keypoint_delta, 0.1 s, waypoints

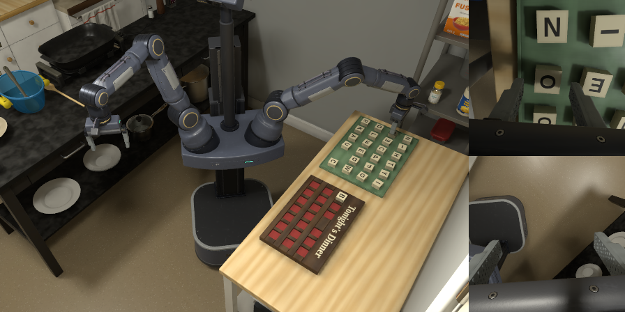R -464 1039 1062, 0 100 0, -99 0 -12, 110. L 709 1281 1400, 0 100 0, -62 0 -79, 54. Base. Camera 1338, -1 72 69, 100 2 0

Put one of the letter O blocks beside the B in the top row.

R500500500 L498521500501500500500500500 B500500500
